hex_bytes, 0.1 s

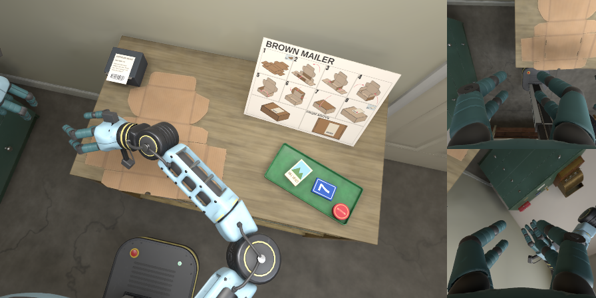R -338 647 235, -91 33 24, -40 -57 -72, 46, tips 19 -31 131, 19 31 131, -19 31 131, -19 -31 131. L -495 636 287, 0 100 0, 98 0 -21, 46, tips 19 32 131, 19 -31 131, -19 -31 131, -19 31 131. Base. Camera 1840, 0 96 27, 100 0 0

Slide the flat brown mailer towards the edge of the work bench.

78377B7BE8826B56B895A8008008008008008008008008008008008008018057FF800800800954800800800800800800800800800800800800800800800
